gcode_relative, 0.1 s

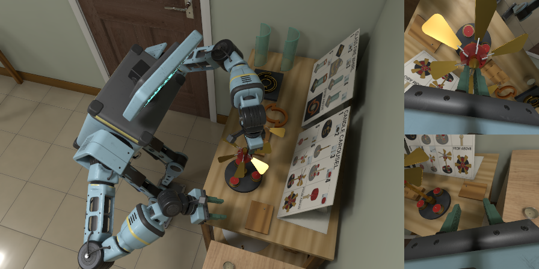R 524 -249 154, 70 40 -60, 50 -87 0, 49. L 556 -7 212, 0 1 -100, -56 83 0, 11. Base. Camera 706 -661 1311, -26 49 -83, 92 37 -7

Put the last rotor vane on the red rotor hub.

T2 G91 G1 X0.5 Y9.0 Z10.3 A0.0 B0.1 C-0.5 S10.9
